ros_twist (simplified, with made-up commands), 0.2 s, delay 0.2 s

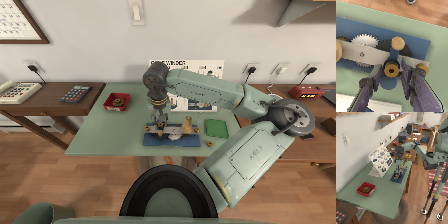R 540 40 111, 0 0 -100, -23 97 0, 33. Base. Head 1 49. Camera 234 1 544, 66 1 -75, 1 -100 0

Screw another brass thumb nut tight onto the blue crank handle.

twist: {linear: {x: -0.002, y: -0.001, z: 0.000}, angular: {x: 0.00, y: 0.00, z: 1.55}}
gripper: {position: 0.016}
cmd_vel: {linear: {x: 0.000, y: 0.000}, angular: {z: 0.00}}
head: {pan: 0.00, tilt: 0.00}
